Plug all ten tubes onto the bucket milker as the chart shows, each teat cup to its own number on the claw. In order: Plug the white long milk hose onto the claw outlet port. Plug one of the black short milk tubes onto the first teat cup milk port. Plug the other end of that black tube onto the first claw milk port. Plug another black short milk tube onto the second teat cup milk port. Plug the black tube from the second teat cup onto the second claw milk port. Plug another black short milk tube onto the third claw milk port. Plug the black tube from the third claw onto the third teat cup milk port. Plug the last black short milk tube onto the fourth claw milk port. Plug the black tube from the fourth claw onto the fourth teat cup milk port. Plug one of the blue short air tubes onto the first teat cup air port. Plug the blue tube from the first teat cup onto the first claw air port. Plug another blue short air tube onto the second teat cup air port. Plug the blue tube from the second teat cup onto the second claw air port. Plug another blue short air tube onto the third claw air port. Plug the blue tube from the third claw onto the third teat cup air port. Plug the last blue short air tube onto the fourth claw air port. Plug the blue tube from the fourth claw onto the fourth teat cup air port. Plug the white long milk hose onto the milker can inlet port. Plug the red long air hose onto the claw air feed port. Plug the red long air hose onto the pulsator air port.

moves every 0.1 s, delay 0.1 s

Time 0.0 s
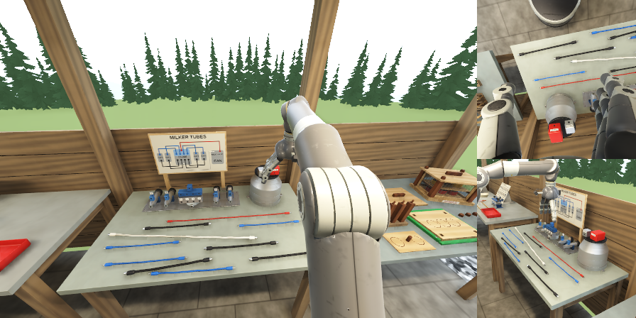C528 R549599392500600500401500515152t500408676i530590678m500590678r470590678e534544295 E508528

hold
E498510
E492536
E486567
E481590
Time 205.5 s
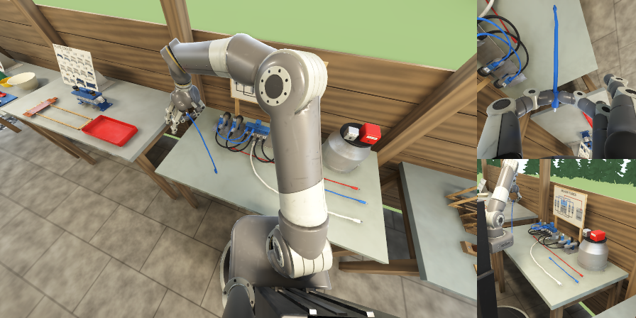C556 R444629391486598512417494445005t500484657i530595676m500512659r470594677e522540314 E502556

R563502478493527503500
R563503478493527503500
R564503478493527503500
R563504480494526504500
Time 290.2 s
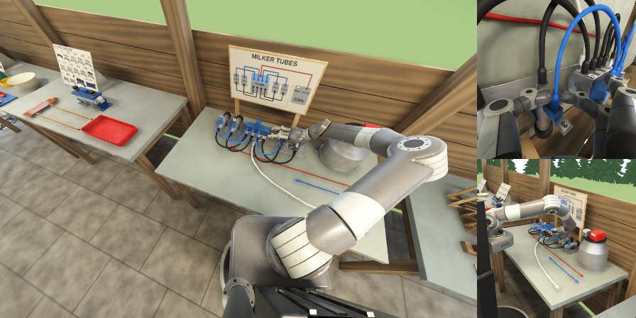C556 R565696411442574534431433528012t500480657i530595676m500515659r470595676e616590307 E502556

Rt500499501i500512494m500503501r500512494
R502496497i500517491m500503501r500517491
R506489491i500517490r500517490
R506478480496502497500i500516489r500516489e499473483
R501468468489506492500i500513490r500513490e487451481
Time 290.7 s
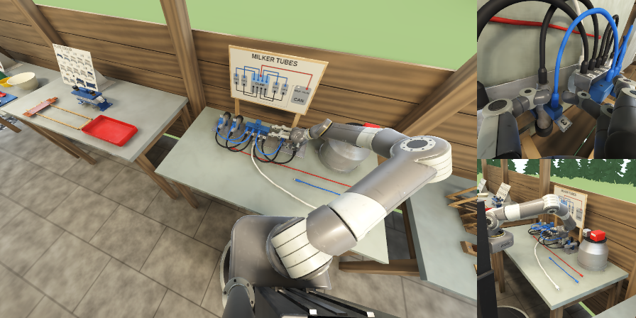C556 R566695410442574534431433528018t500477658i530608669m500519659r470608669e617588305 E502556

R501467461485510488500t500499500i500509493m500502500r500509493e479442479
R510473456483513488500i500505496r500505496e477446477
R521479454483515489500e473449478
R531485452485516490500i500501499r500501499e470453479
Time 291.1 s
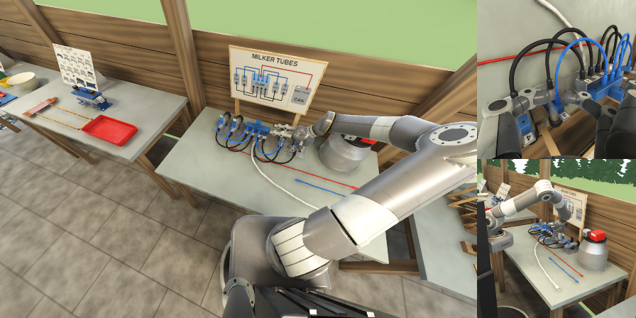C556 R569681393458587525428451550020t500477658i530624658m500520660r470624658e610565295 E502556

R537489450486517491500e470459479
R541491449486518491500e470465480
R544492449487519490500e471469482
R544494450489519491500
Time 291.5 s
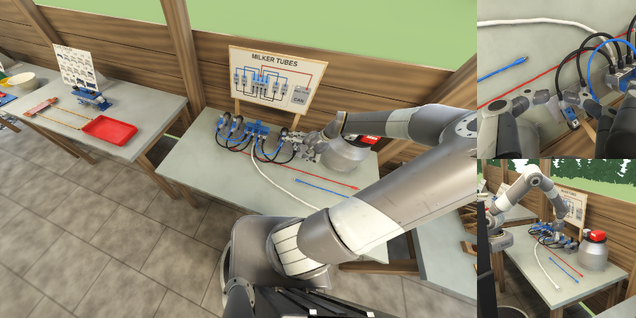C556 R585676371476596515440473575021t500477658i530625657m500521660r470624657e597547285 E502556

R545496451490520491500
R547499452492521492500
R548501453493522493500
R549504454495523494500
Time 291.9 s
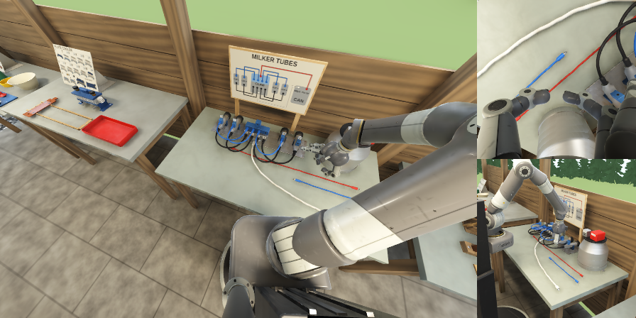C556 R604675349491599507464491593021t500477658i530625657m500521660r470625657e587538277 E502556

R550507456497524495500
R551509457498524496500
R553512459500524497500
R553516462501525498500e520512488
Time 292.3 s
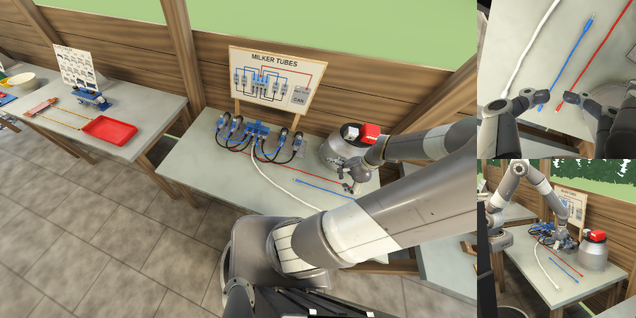C556 R626678330500600503499497600021t500477658i530625657m500521660r470625657e587537273 E502556

R554520466501525499500e527517489
R554528476502523499500
R551536489502520499500
R541540505501514499500
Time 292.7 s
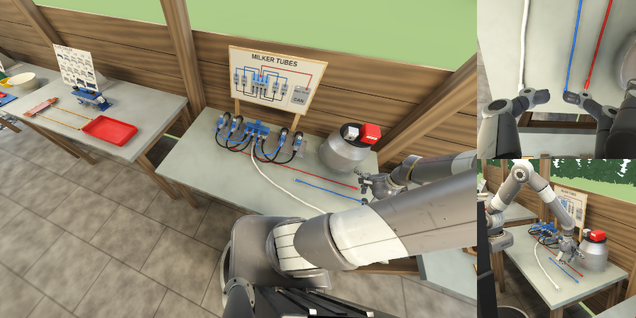C556 R650687315502600505536494593021t500477658i530625657m500521660r470625657e599544268 E502556

R530539517501509499500
R518531520
R510520516
R504509509500500499500
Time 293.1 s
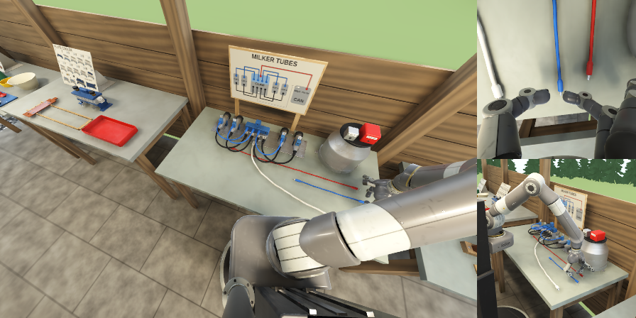C556 R664703319502600506550494586021t500477658i530625657m500521660r470625657e612559274 E502556

R500503504500500499500
R499500501
hold
hold
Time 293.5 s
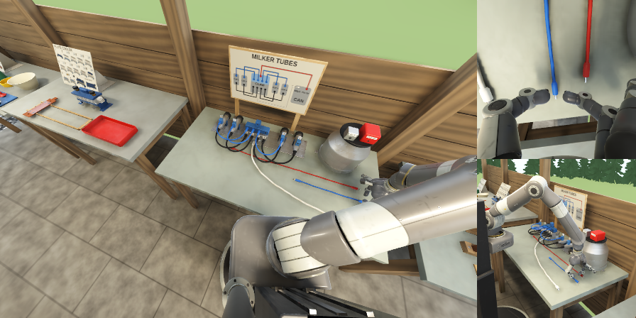C556 R665705322503600506550493586021t500477658i530625657m500521660r470625657e613561277 E502556

R500501500
R500506500500496500500
R500512499500492499500
R500518499500491499500
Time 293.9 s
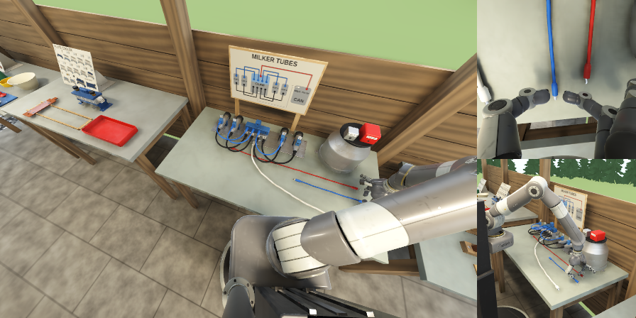C556 R665707322503600506546493588021t500477658i530625657m500521660r470625657e614562277 E502556

R499521499500492500500
R499519500500495500500
R500514500
R500507500
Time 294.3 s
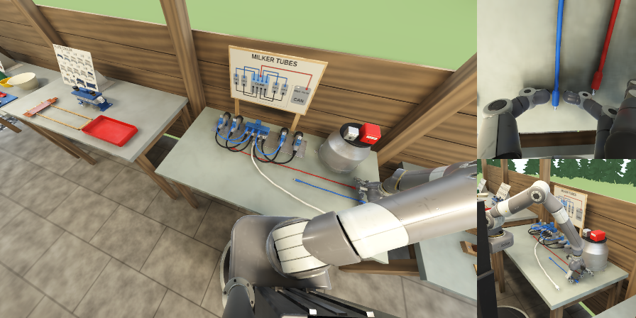C556 R665715321503600506537493593021t500477658i530625657m500521660r470625657e617567277 E502556

hold
Rt500504501m500496501
hold
Rt500504501m500495500
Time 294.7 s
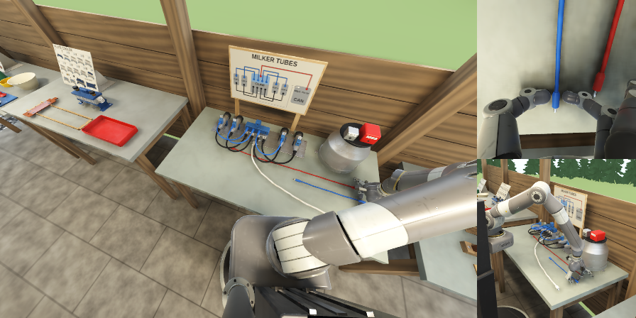C556 R665716321503600506537493593017t500479657i530625657m500519660r470625657e618568278 E502556

Rt500503501m500494500
Rt500503501m500495500
Rm500498500
Rt500502498i500499501m500494496r500499501
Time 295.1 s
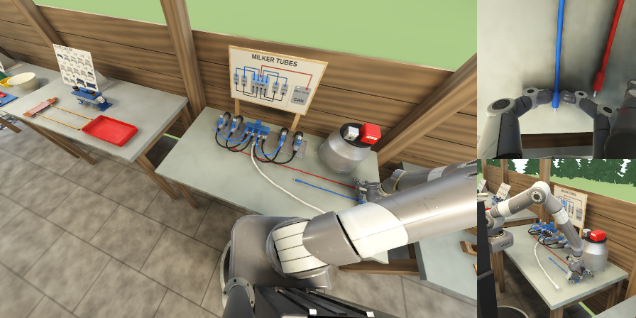C556 R665716321503600506537493593009t500482658i530625657m500514661r470625657e618568278 E502556

Rt500508494i500494505m500484489r500494505
Rt500514490i500493506m500475482r500493506
Rt500515490i500492506m500474482r500492506
R500496500t500516491i500492506m500474483r500492506
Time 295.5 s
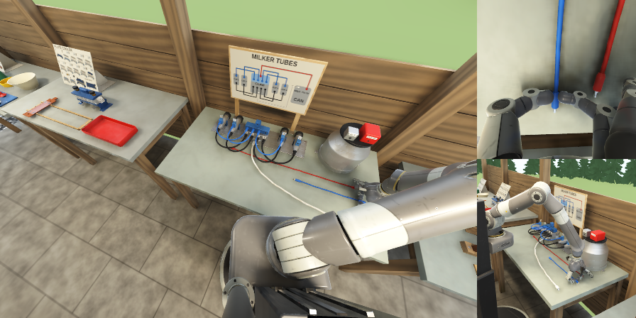C556 R665717321503600506537493593005t500483656i530619662m500512658r470619662e618569278 E502556

R500488500i500492506r500492506
R500480500i500492505r500492505
R500475500i500492505m500474483r500492505
R499480500i500492505r500492505
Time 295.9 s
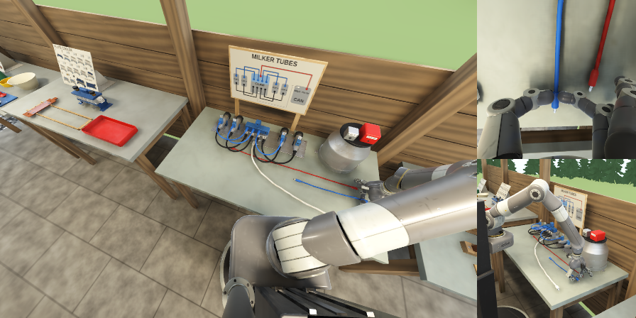C556 R665710321504600506537493593005t500484656i530609669m500512659r470609669e616565277 E502556

R500490500i500492505r500492505
Ri500492504r500492504
hold
Ri500496502r500496502
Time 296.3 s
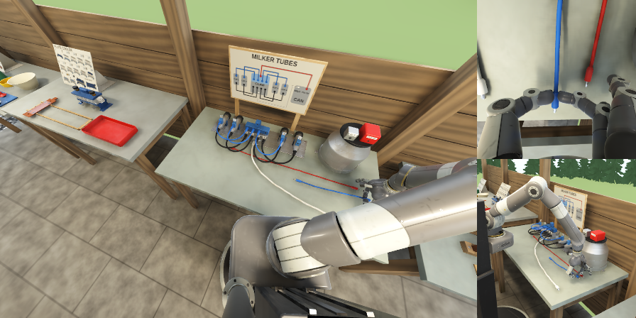C556 R665707321503600506537493593005t500484656i530599674m500512659r470599674e614562275 E502556

R500494500i500496502r500496502
R500485500
R501471500499499500500
R501458499e485480490
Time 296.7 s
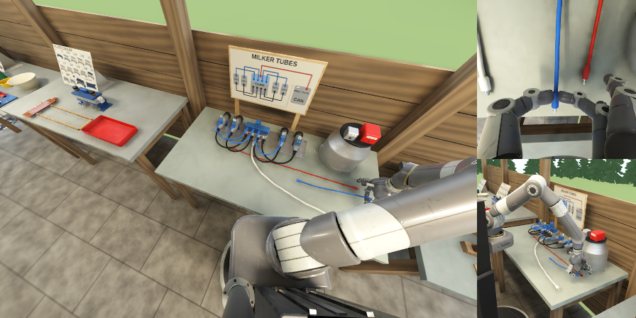C556 R665702321503600506537493593005t500484656i530595676m500512659r470595676e613560275 E502556

R502446499499499501500
R502439498498498501500
R502436499498498501500
R502435500498499502500
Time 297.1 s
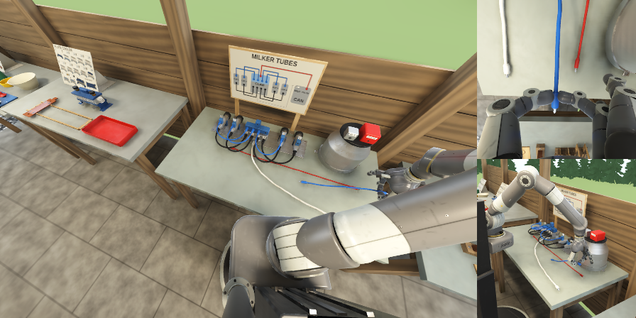C556 R666678321503600504535495594005t500484656i530594677m500512659r470594677e603549271 E502556

R503434500498499502500
R503434499498498502500e479484494
R497435501498497502500e480485495
R487438503499495502500e477484497
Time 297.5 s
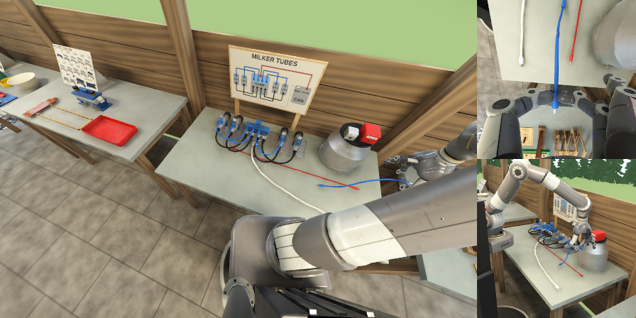C556 R667652320502600502533497594005t500484656i530594677m500512659r470594677e592540268 E502556

R472448508499490503500
R455464513500486504500
R444480517500483504500
R439493517501482504500
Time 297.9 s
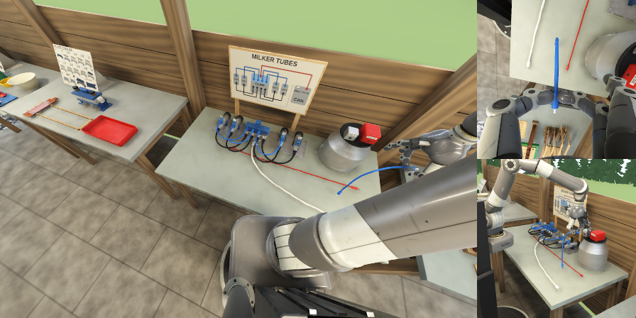C556 R652629325498600502516498599005t500484656i530594677m500512659r470594677e579532267 E502556

R437500518502482504500
R436502518502482504500
R437501518502482504500
R437501518503482504500
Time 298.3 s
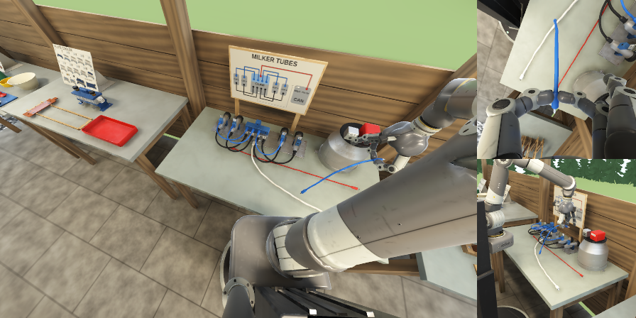C556 R624629333493600503489496599005t500484656i530594677m500512659r470594677e564526267 E502556

R436502518503482504500
R437502518503482504500
R437502518504482504500
R437502518504482504500
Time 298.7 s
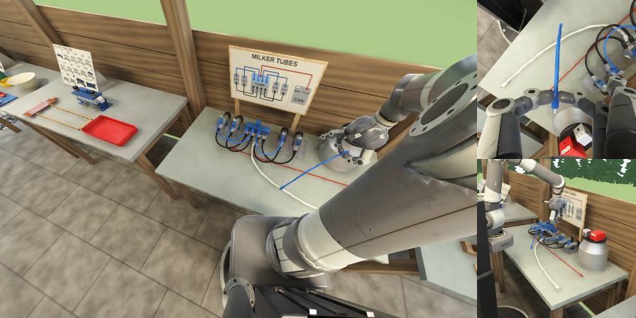C556 R597630341488599505463491592005t500484656i530594677m500512659r470594677e549523267 E502556

R437501517504483503500
R437501518504482503500
R437501518505482503500e477500498
R437501518505482503500e479501498
